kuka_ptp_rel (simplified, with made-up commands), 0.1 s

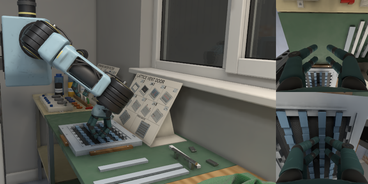R joints 50 27 -82 109 62 -93 -101, 310 -41 33, -17 -1 -98, -98 -1 17, 11, tips 19 -13 130, 19 14 130, -19 13 130, -19 -14 130. L joints 83 93 -97 125 -97 79 33, 350 376 135, 0 0 -100, 100 1 0, 22, tips 19 19 131, 19 -19 131, -19 -19 131, -19 19 131. Torso joints 687. Base. Camera -34 -1079 421, 45 87 -18, 89 -45 3

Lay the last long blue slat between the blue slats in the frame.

R: PTP_REL {A1 -0.24, A2 0.40, A3 -0.86, A4 1.44, A5 -2.46, A6 0.50, A7 1.30}
R: GRIP(0.0)
L: GRIP(22.2)
